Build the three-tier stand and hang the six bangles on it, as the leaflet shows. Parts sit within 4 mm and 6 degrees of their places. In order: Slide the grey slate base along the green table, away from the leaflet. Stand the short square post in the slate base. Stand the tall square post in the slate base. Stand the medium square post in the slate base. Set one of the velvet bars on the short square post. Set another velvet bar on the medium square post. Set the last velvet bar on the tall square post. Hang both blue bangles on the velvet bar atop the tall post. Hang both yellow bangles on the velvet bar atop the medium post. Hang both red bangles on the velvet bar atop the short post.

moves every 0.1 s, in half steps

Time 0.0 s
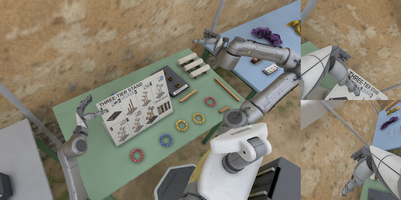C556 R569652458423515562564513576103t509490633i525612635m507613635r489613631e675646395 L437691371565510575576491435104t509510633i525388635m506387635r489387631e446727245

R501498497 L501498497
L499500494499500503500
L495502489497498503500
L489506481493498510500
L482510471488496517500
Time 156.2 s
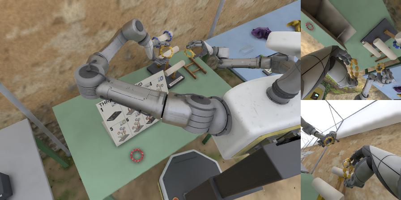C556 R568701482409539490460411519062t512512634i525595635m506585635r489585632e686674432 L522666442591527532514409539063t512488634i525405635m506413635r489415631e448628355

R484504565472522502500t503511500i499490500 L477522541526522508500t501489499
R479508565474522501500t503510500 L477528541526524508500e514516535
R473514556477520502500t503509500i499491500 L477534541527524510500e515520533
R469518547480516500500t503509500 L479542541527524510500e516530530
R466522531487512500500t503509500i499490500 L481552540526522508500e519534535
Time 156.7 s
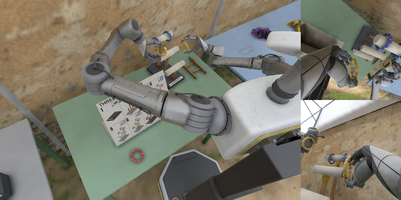C556 R562704499407536497467418546062t512511634i525595635m506585635r489585632e675679433 L516675453595528516527404511063t512488634i525405635m506413635r489415631e451634363

R466522516493508499500t503510500 L481560540526522508500e520538535
R473516504t503510499 L480570538526522508500
R482510499500502500500t503511499i499490500 L483578534526522508500
R492504497 L489580529521518508500
Rt503510500 L498578523517514508500
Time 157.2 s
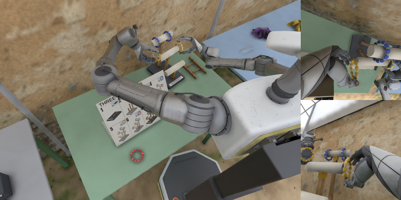C556 R555708501407536499468420550062t512511634i525595635m506585635r489585632e668682433 L510694463595532502532407483063t512488634i525405635m506413635r489415631e456645370

Rt503510500i499491500 L508566516513510505500
Rt503509500 L515550508508504503500
Rt503509500m500501500 L516530501503500503500
Rt503510500i499490500 L513514499
Rt503510500 L508504498
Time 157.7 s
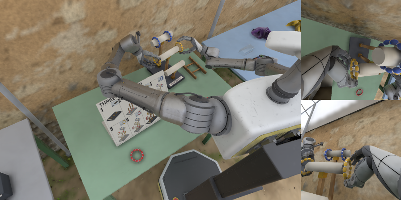C556 R555708501407536499468420550063t512511634i524595635m506586635r489585632e668682433 L512706465594535500534409476063t512488634i525405635m506413635r489415631e460652373

Rt503511500
Rt503512499i499489500m500499500
Rt503512499
Rt503512499
Rt503512500
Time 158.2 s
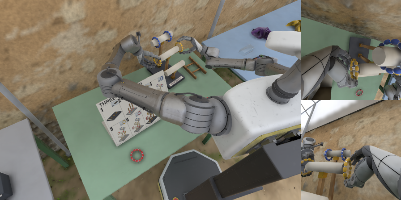C556 R555708501407536499468420550062t512512634i524595635m506586635r489585632e668682433 L513707465594535500534409476063t512488634i525405635m506413635r489415631e460652373

Rt503511500i499490500 L503496497
R503496497t503510500
Rt503510499i499489500
Rt503511499
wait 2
R499498494500502500500t503510500i499491500 L506498499502502499500
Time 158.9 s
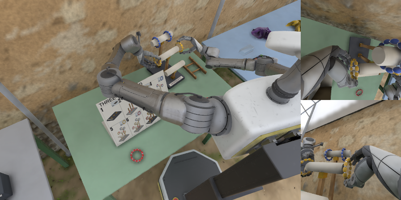C556 R555708501407536499468420550062t512511634i524595635m506585635r489585632e668682433 L513707465594535500534409476063t512488634i525405635m506413635r489415631e460652373

R495498489t503510500 L511496504
R487498482500502500500t503510500 L518496509
R483496477500504500500t503510500i500490500 L522496514
R479496474t503511499 L528498518501500497500
R477496473 L529498520
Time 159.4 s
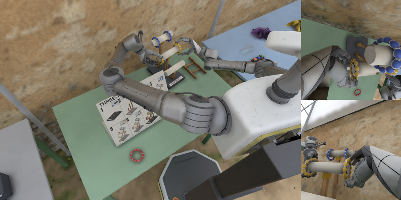C556 R551707497407537501469420551062t512511634i524595635m506585635r489585632e668686430 L517706469594534499532409475063t512488634i525405635m506413635r489415631e462653376

R475500474 L526498519500500500500
R479500479 L523500516
R485500483t502509500i499491500 L518500511
R492502488 L511502506
R496502491t502509500m500501500 L507502501
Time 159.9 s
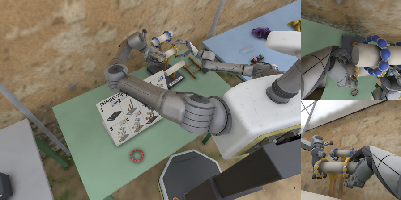C556 R546708493407536501469420551062t512511634i524595635m506585635r489585632e666689427 L522707473594534499532409475063t512488634i525405635m506413635r489415631e466654381

R497500495t503509500 L504500500
Rt503510500i499490500
Rt503511500m500499500
Rt503512500i499489500
Rt503512499
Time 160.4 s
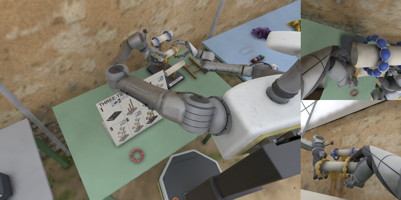C556 R546709492407536501469420551062t512511634i524595635m506586635r489585632e666690427 L523707473594534499532409475063t512488634i525405635m506413635r489415631e467654381

Rt502509500i499492500 Lt502492500i499509500
Rt501503500i500497500 Lt501497500i500503500
Rt500499500i500501500m500501500 Lt500501500i500499500
Rr500501500 Lm500499500r500499500
Rt500499500i500501500m500502500r500502500 Lt500501500i500499500m500498500r500498500
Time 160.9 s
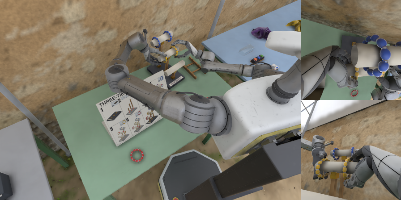C556 R546709492407536501469420551065t512510634i524596635m506586635r489585632e666689427 L523707473594534499532409475065t512490634i525403635m506413635r489414631e467654381

Rt500499500i500501500m500502500 Lt500501500
Rt500497500i500503500m500504500r500504500 Lt500503500i500497500m500496500r500496500
Rt499494500i500506500m500509500r500508500 Lt499507500i500494500m500491500r500491500
Rt499491500i500509500m500514500r500514500 Lt498509500i500491500m500488501r500485500
Rt499491499i500509500m500514500r500515500 Lt498510500i500491500m500488501r500486500
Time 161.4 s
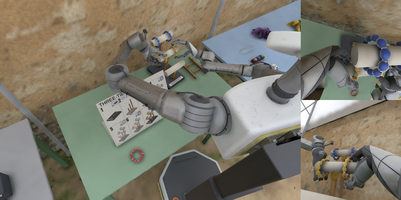C556 R546708492407536501469420551079t511504634i524603636m506596635r489595632e666689427 L523707473594534499532409475080t511496634i525396635m506403635r489404632e467654381

Li500495500m500492500
Ri500501500 Li500499500
Ri500498500 Li500502500
Li500502500
Ri500498500 Li500502500
R505496497i500498500 L499496498i500502500
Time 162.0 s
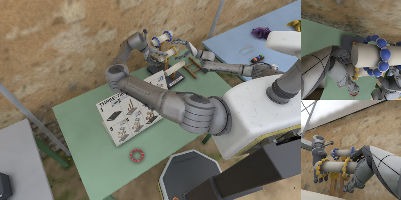C556 R546708492407536501469420551091t510498633i524606636m506605635r489605632e666689427 L523707473594534499532409475092t510503634i525394636m506395635r489395632e467654381

R512494497 L490494498
R525488497 L479488497
R533482496 L470480496
R542478491502500499500 L466466494
R551478485505498496500e551480501 L465452487499500503500
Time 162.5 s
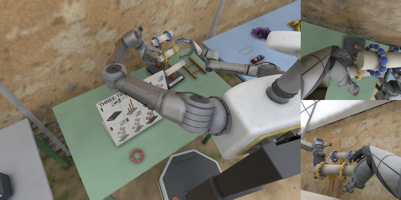C556 R554705491407537502469420551090t510498633i524605636m506605635r489605632e673689426 L515702473594534499533409475092t510503634i525395636m506395635r489395632e465652380

R554482473511496490500e557476500 L477432475496498506500
R550490461518496487500e557478495 L496414467494498507500
R546504452523494483500e553482491 L523412454493498508500
R541518446524492480500e550484488 L544418449489498510500
R539526442526492479500 L555426443488498512500
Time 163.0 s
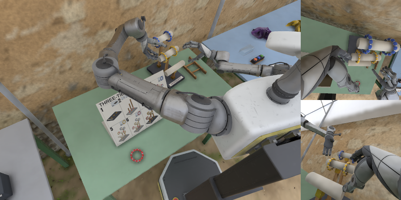C556 R566707480414550506454418533090t510498633i524605636m506605635r489605632e690684423 L519682462591541500540410483092t510503634i525395636m506395635r489395632e457638374

R538530440527492478500 L555434439486498513500
R538530440527490478500 L554440431483500515500
R538530440527490478500 L552446423481500516500
R538528440527492478500 L548454418479500516500e504448505
R537528441527492477500 L544462414477502517500e508450507
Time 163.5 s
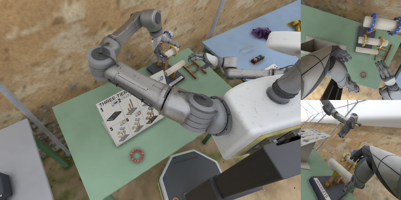C556 R577715465425564516436423508090t510498633i524605636m506605635r489605632e703682416 L532668443584553494553415498092t510503634i525395636m506395635r489395632e456623372

R537528441527492477500 L538472410475504518500
R537528441527492478500 L533482405473504517500
R538526440527492478500 L530494402471506518500
R538526440527492477500 L525506402470508521500
R536528439527492477500 L521520402470510521500
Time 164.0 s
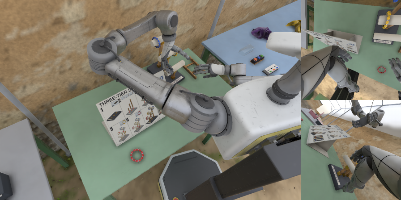C556 R588724450438573529421440486090t510498633i524605636m506605635r489605632e714680407 L539667417573564477568428515092t510503634i525395636m506395635r489395632e457615373

R537528441527490478500 L518532406470510521500
R536528439526490479500 L513544408470512521500e514510526
R536528439525492477500 L507550411472514520500e514516526
R537528441527494477500 L502556413476514520500e514526525
R537528441527492478500 L496560416478514519500e515530524
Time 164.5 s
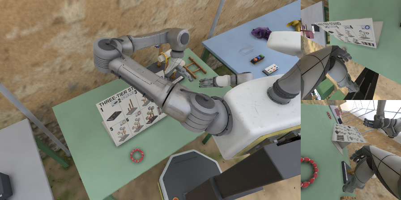C556 R598732435451575545413463467090t510498633i524605636m506605635r489605632e723678398 L541680392557568454581446522092t510503634i525395636m506395635r489395632e460618378

R536528439527492478500 L490562421480516518500
R537530441525492477500 L484562423481516520500
R533532447522494481500 L478562424483514521500
R526536457519494484500 L472564425485514520500
R518540467514496487500 L468562427490516520500
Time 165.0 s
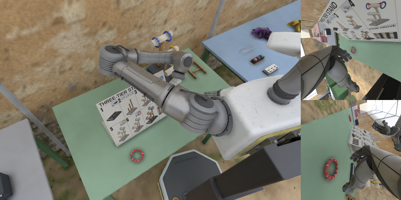C556 R608741422461572558411487456090t510498633i524605636m506605635r489605632e728679387 L534697371538568437592466518092t510503634i525395636m506395635r489395632e462628382

R510538480509498491500 L462560427491516519500e512522512
R504530489 L455558431494514520500e510506511
R502520495 L449556433494514520500e504518505
L445554433496514520500e500532496
R497500499 L443552434499514521500e503524501
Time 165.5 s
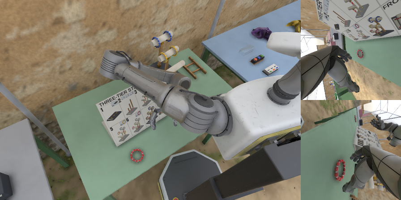C556 R609747421463571560411490456090t510498633i524605636m506605635r489605632e728683383 L520713353516569429598484507092t510503634i525395636m506395635r489395632e463635383

L437552436500512520500e503512503
L435550440502512519500e497518495
L432550443504512518500e490528483
L431552446503510516500
L431554451503510516500
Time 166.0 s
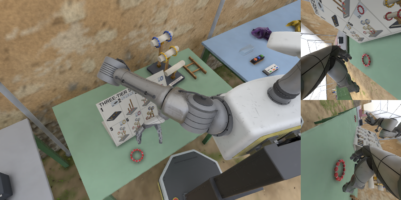C556 R608747421463571559411490456090t510498633i524605636m506605635r489605632e727683383 L502727337498571429600499497092t510503634i525395636m506395635r489395632e462641379

L431556455502510514500
L437558463503510512500
L446558470503508512500e493540475
L461556478502506510500e494542477
L475548485e500534485
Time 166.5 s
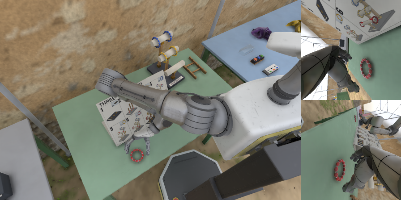C556 R608747421463571559411490456090t510498633i524605636m506605635r489605632e727683383 L488742330487571431599509490092t510503634i525395636m506395635r489395632e459651372

L490534492
L499522498
L502510499
hold
hold
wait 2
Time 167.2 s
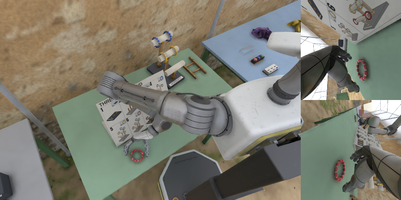C556 R608747421463571559411490456090t510498633i524605636m506605635r489605632e727683383 L486747329486571431599509489092t510503634i525395636m506395635r489395632e460655371

hold
R500500500 L500502500
L498502501
R499500498
hold
L501498497
L501500497
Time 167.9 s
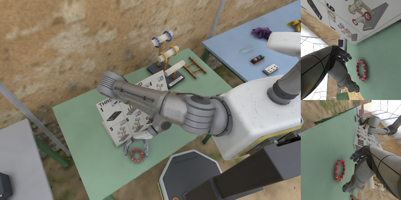C556 R608747421463571559411490456090t510498633i524605636m506605635r489605632e727683383 L486747329486571431599509489092t510503634i525395636m506395635r489395632e460655371

R502504499 L501506497
R502512499 L501512497
R502522499 L501520497500502500500
R501528497502500499500 L499526498
R501526497 L499524498
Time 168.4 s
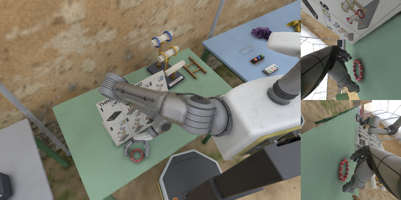C556 R609752421463571560411491456090t510498633i524605636m506605635r489605632e726686381 L486752329485571431599509489092t510503634i525395636m506395635r489395632e461658371

R499518498 L501518497
R500512500 L501512497
L501506497
R501502497
Ri501500500
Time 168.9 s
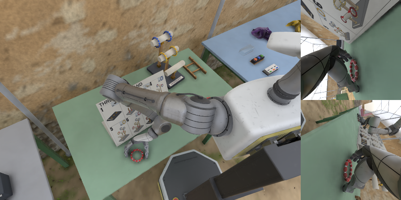C556 R608755421463571560411491455091t510498633i524605635m506605635r489605632e725688380 L486755329485571431599509489092t510503634i524395635m506395635r489395632e462660371

L499502498
Rt500499501 Li501501500
Rt501504501i501498500m500498500 Li501502500m500502500r500501500
Rt501507500i501495500m500495500r500496500 Lt501496500i501505500m500506500r500504500
Rt502511500i501492500m500491500r500493500 Lt501493500i501509500m500509500r500508500
Rt502512500i501489500m500490500r500490500 Lt502489500i501512500m500510500r500510500
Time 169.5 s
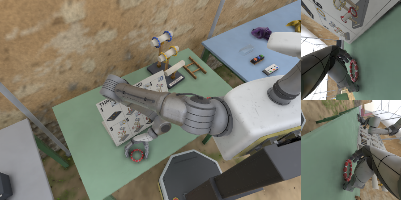C556 R608754421463571560411491455082t511502634i524602635m506600635r489601632e725688380 L486754329485571431599509489086t510502634i524397635m506401635r489400632e462660371

Rt502511500i501487500m500489500r500489500 Lt502488500i501513500m500510500r500511500
R500502500t501505500i501494500m500495500r500496500 Lt502488500i501507500m500505500r500504500
Rt501505500i501493500m500496500r500496500 L499502498500500500500t501495500i501508501m500504500r500504500
R500502500499498498500i501497500m500499500r500495500 Lt501494500i501507501
Rt500510500i501493501m500498500 Lt500497500i501504501m501500500r500504500
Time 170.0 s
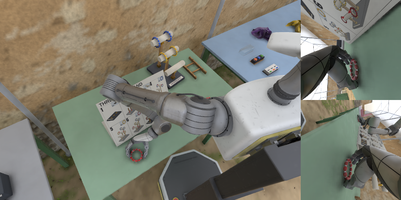C556 R608754421462571559411491455067t512510634i524595635m506590635r489589632e725688381 L486754329485571431599510488068t512492634i524405635m506411635r489410632e462660372

Rt501517499i500489500m500497499 L501504497t500490500i501507500m500501500r500503500
Rt501517499i500488500m500496499 Lt501483500i501510500m500503500
R501500497t501517499i500486500m500496500r500499500 L501502497t501481499i500512500m500504499
R501496497t501517499i500485500m500496500r500497500 L498498496t501482499i500514500m500504500r500501500
R499484498t500516499i500486500 L498486496t501483498i500515499m500504499r500502500
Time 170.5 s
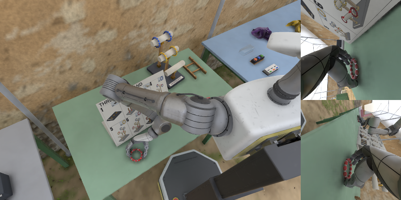C556 R609754421462571559411491455062t512513634i525595635m506586635r489586632e725687381 L486754329485571431599510489063t512489634i525405635m506414635r489413632e462660372

R498468501500502500500t500514499i500488500m500498500 L499470498502500499500t500483499
R496450506495502504500t500511499i499489500 L503450505504500498500t500484499i499514500r500502500
R491434513490502507500t500508499i499490500m500501500 L509436514505498496500t500487499i499513500
R486426526484506508500t500506499i499491500m500502500 L514424526507498490500t500489499i499511500m500499501
R478424539477508513500t500506500i499492500 L519418540508496488500t500491499
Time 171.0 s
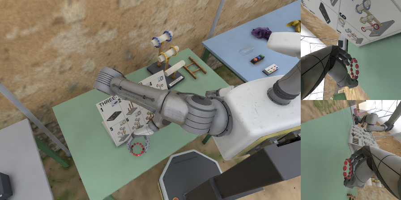C556 R606738425461575554410482459063t512511634i525595635m506586635r489585632e727679389 L488738334490575434599505490063t512489634i525404635m506416635r489415632e458648371

R473430546473510517500t500507500 L520416548511496486500t500491499i499511500
R473438550470510516500t501508500i499491500 L523416553512496483500t500491500i499510500m500499500
R471444551469510519500t501511499m500499500 L525418559514494483500t501491500
R471452551469510519500t501512499i499490500 L525422563516492482500t501491500
R473458550472510520500t501512499 L525426568518492481500t501490500i499510500
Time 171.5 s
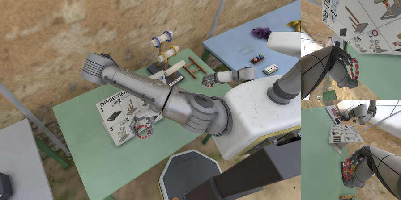C556 R598724439452581535412458476062t512512634i525595635m506586635r489585632e724670403 L495717350505583445599490495064t512490634i525405635m506415635r489415632e452623366

R473462552472512520500t501511499 L525428572519492480500t501488499i499512500m500501500
R473468550473512519500t501510500i499491500 L524432575519492478500t501487499
R474472548473510519500t501509500 L522436576520490477500t501486499i498513500e495436456
R474478548474510521500t501508500 L520438577521488479500t501487499i498512500
R476482549476510520500 L518438577519488480500t501489500i499511500
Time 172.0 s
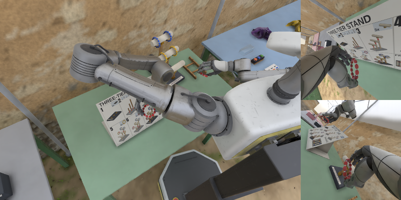C556 R590716452440578519421439498063t512511634i525595635m506586635r489585632e718670411 L502699372526589462596472500063t512489634i525405635m506416635r489415632e450605354

R476486549476510520500t502510499 L516442578519488480500
R476488549474510521500i499490500 L514444577522486481500t501490500i499510500
R476492549475510523500 L514446577522486481500i499511500
R476496549477508522500i499491500 L512446578522486481500t502487499i499512500
R477502550478508524500t502509500 L510448579522486481500t502486499i499513500
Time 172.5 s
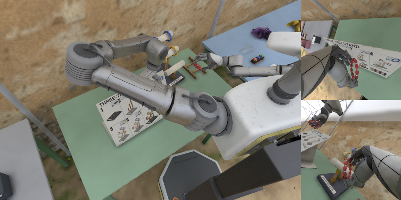C556 R583714464428569508433428518062t512511634i525595635m506585635r489585632e710674417 L506686392543588482590457504063t512490634i525405635m506416635r489415632e450599347

R477504550478510524500 L509450582522486481500e502486495
R479508549478510524500t502508500i499492500 L509452582524484480500t502487499i499512500
R478510548479508525500t502508500i499491500 L507454583524484480500t502489499
R478518548479508525500t502509500 L507458583526486479500
R478524548480508524500 L508464584526486479500t502490500i499511500
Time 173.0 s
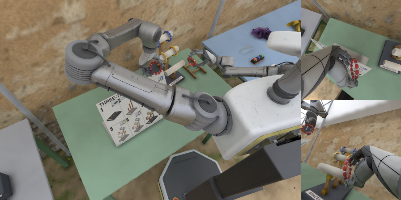C556 R576717479413549500455420540063t512511634i525595635m506585635r489585632e697681421 L509672419561579509579439504063t512489634i525405635m506416635r489415632e450597346

R478530543484506523500t503510500 L507474583527488478500t502490500
R476534538485506520500t503511500i499490500 L509484582527490477500t502491500i499510500m500499500e500514515
R476536524489504514500t503511499 L510502579526496475500t502490500i499511500e498526519
R476530515493504510500t503510499 L513520576523500474500e497538526
R483522506t503510499 L517542565520506471500t502488500i499512500m500501500e497552532
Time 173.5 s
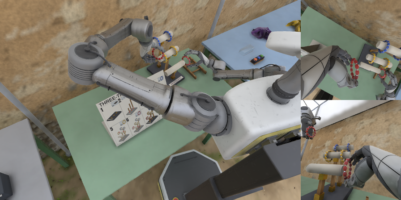C556 R569725487407536499468420550062t512511634i524595635m506585635r489585632e681689424 L512671442576559527563423492064t512490634i525405635m506415635r489415632e450602350

R488512499 L521564554516512473500t503485499i498513500
R495504498t503509500i499491500 L522582543511516475500t503484498i498514499m500502499
Rt503509500 L523594531505518478500
Rt503509500i499492500 L520604519502520481500t503486499i499513500
R503498497t503509500i499491500 L518610509500520485500t502489500i499512500m500499501
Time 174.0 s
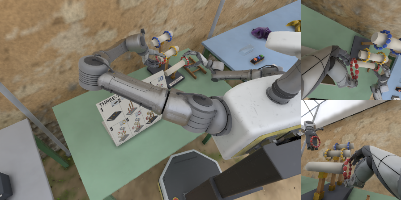C556 R568727487407536499468420550063t512511634i524595635m506586635r489585632e678690424 L517693452590540515543412478062t512488634i524404635m506417634r489415632e450623360

Rt503509500 L513612500498518490500t502491500i500511500m500498501
L514608496497516493500t502493500i500510500
L515602493497514495500t502492500e521576526
Rt503510500 L516590492499512498500t502492500i499510500e522564523
L519572493500508500500t502491500i499511500e520550519
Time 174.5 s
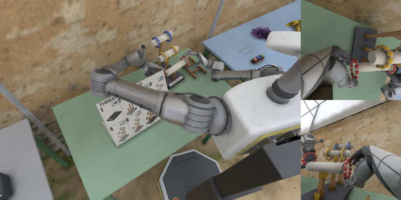C556 R568727487407536499468420550063t512511634i524595635m506586635r489585632e678690423 L521719451594535502534410475063t512489634i525405635m506415635r489415632e454644366

L522552494500504500500t503490500i499512500e517536518
L518528496t503487499i499513500m500501500
Rt503510500 L514514496t503486499
Rt503510500i500490500 L507504497
Rt503510499 Li499512500
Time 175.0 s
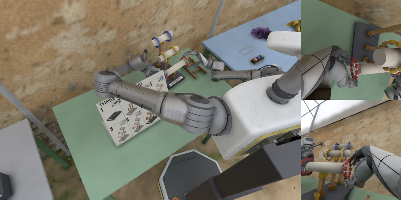C556 R568726487407536499468420550062t512511634i524595635m506585635r489585632e678690423 L524725451594535501534409474062t512489634i525405635m506416635r489415632e456649368

Rt503511499 Lt503489500i499511500
Lt503490500m500499500
Rt503510500i499491500 Lt503491500i499510500
Rt503509500 Lt503491500
Rt503509500 Lt503490500i499511500
Rt503509500 L503496497t503489500i499512500
Rt503509500 Lt503487499i499513500m500501500
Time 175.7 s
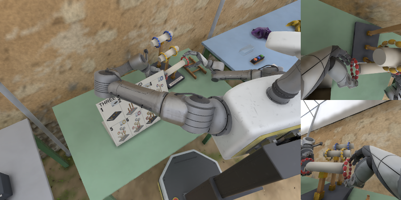C556 R568727487407536499468420550063t512511634i525595635m506585635r489585632e678690423 L524725451594535501534409475063t512489634i525405635m506415635r489415632e456648368

Rt503510500 Lt503485499i499514500
Rt503510500 Lt503485499
Rt503510500 Lt503487499i499513500
R500496496t503510500 L504498500t503489499i499512499
R498496492t503510499i499490500 L507500501498502501500t503489500
R492496488t503510499 L513500505t503490500i499511500m500499500
R485496483500502500500t503510499 L522498510498502501500t503490500i499510500
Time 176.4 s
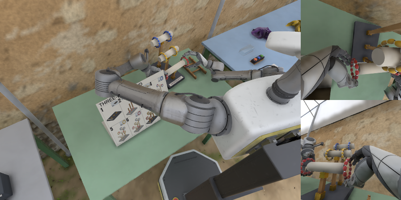C556 R567726486407536499468420550062t512511634i524595635m506585635r489585632e679691423 L525725451594535500534409475063t512489634i525405635m506416635r489415632e457649370

R478496477t503510500i499491500e493508494 L526498514t503491500
R475496474t503510500e491510495 L529498520t503489499i499512500
R475498474t503509500e489512494 L528498522t503487499i499513500m500501500
R477500475t503509500e488512492 L530500521t503487499
R484500481t503509500 L524500518t503488500i499511500
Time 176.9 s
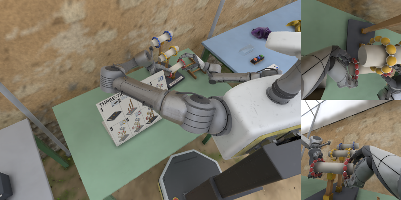C556 R560726480407537500468420551063t512511634i524595635m506585635r489585632e678694420 L532725457594535499534409475063t512489634i524405635m506416635r489415632e462650376

R489500485t503509500 L518502511t503490500
R493502490t503510500 L511502506t503491500i499510500m500499500
R495502494t503510500 L508502503t503491500
Rt503510500 Lt503491500
Rt503510500i499490500 Lt503491500i499511500
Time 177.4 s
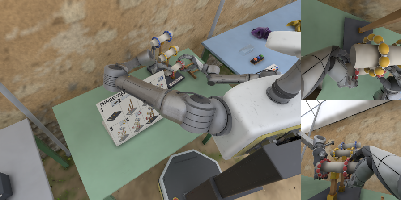C556 R558727478407536500468420551062t512511634i524595635m506586635r489585632e676695419 L535726459593535499534409475063t512489634i524405635m506415635r489415632e464651379

Rt503511499 Lt503488499i499512500m500501500
Rt503511499 Lt503486499i499513500
Rt503511499 Lt503486499
Rt502505500i500495500 Lt502493500i500507500
Rt500500501i500499500 Lt500501500i500501500m500499500
Rt500499500i500501500m500501500r500501500 Li500499500r500499500
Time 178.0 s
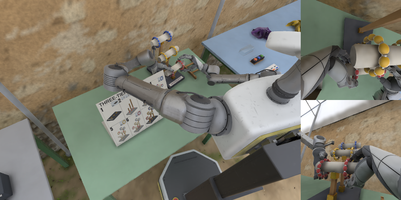C556 R558727478407536500468420551064t512510634i524595635m506585635r489585632e677695419 L535726459593536499534409475064t512490634i524404635m506416635r489415632e464651379

Lt500501500m500498500
Rt500500499i500501500m500502500r500502500 Lt500501500i500499500m500498500r500498500
Rt500499500i500502500m500502500r500502500 Lm500498500r500498500
Rt499495500i500505500m500506500r500506500 Lt499505500i500495500m500495500r500494500
Rt499492500i500508500m500512500r500512500 Lt499508500i500492500m500488500r500488500
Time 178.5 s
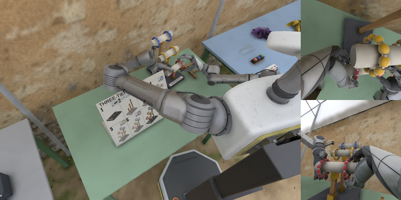C556 R558727478407536500468420551070t512507634i524598635m506589635r489588632e677695419 L535726459593535499534409475069t512492634i524401635m506412635r489412632e464651379

Rt499491500i500509500m500514500r500516500 Lt498510499i500491500m500484500r500483500
Rt499493500i500507500m500512500r500513499 Li500494500m500487500
Ri501503500 Lt499504500i500498500
Ri501499500 Li500501500
Li500502500
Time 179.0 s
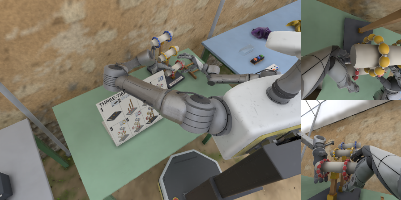C556 R558727478407536500468420551092t510498634i525607635m506605635r489605631e677695419 L535726459593535499534409475092t510503634i524393635m506395635r489395632e464651379

Ri500498500 Li500503500
R504496498i500498500 L499496498
R508496498 L495496498
R518492496 L484492499
R529486495 L475486498
R536478501500502500500 L462478498
